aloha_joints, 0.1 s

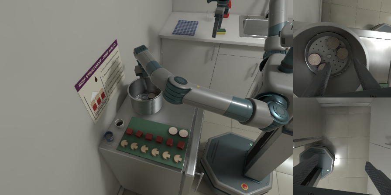R joints -15 131 39 109 -47 93 -140, 450 -355 343, 0 0 -100, 0 -100 0, 128. L joints 111 22 -109 65 -61 92 -28, 706 167 170, -13 -6 -99, -91 -39 14, 62. Torso joints 621. Base. Camera 282 869 939, 38 -57 -73, -88 -48 -9
[1.939, 0.391, -1.905, 1.138, -1.057, 1.607, -0.481, 0.48, -0.263, 2.285, 0.689, 1.898, -0.819, 1.615, -2.449, 1.00, 0.621, 0.000, 0.000, 0.000]

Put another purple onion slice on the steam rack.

[2.000, 0.474, -1.882, 1.260, -1.066, 1.637, -0.591, 0.52, -0.263, 2.285, 0.689, 1.899, -0.819, 1.613, -2.447, 1.00, 0.621, 0.000, 0.000, 0.000]
